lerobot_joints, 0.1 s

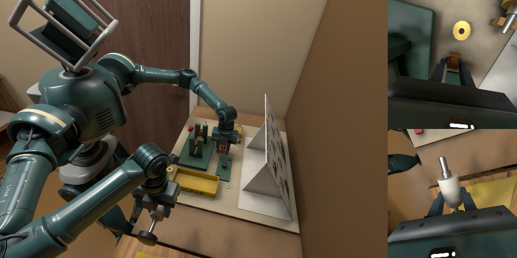R joints 88 68 -78 122 -85 99 -30, 375 -280 176, 0 0 -100, 100 -10 0, 39. L joints 79 26 -90 75 -98 82 -46, 542 138 33, 0 0 -100, 100 -9 0, 34. Torso joints 442. Base. Camera 512 -564 715, -12 77 -63, 99 17 2
{"right_j1.pos": 87.9, "right_j2.pos": 67.8, "right_j3.pos": -78.3, "right_j4.pos": 121.7, "right_j5.pos": -85.3, "right_j6.pos": 98.7, "right_j7.pos": -30.4, "right_grip.pos": 36, "left_j1.pos": 79.0, "left_j2.pos": 26.4, "left_j3.pos": -90.2, "left_j4.pos": 74.9, "left_j5.pos": -98.4, "left_j6.pos": 82.3, "left_j7.pos": -46.1, "left_grip.pos": 31, "t1.pos": 442.5, "forward.pos": 0.0, "left.pos": 0.0, "turn_left.pos": 0.0}

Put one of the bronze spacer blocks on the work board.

{"right_j1.pos": 88.0, "right_j2.pos": 67.8, "right_j3.pos": -78.2, "right_j4.pos": 121.7, "right_j5.pos": -85.2, "right_j6.pos": 98.8, "right_j7.pos": -30.3, "right_grip.pos": 28, "left_j1.pos": 79.7, "left_j2.pos": 26.6, "left_j3.pos": -89.9, "left_j4.pos": 75.3, "left_j5.pos": -98.0, "left_j6.pos": 83.0, "left_j7.pos": -45.9, "left_grip.pos": 31, "t1.pos": 442.6, "forward.pos": 0.0, "left.pos": 0.0, "turn_left.pos": 0.0}
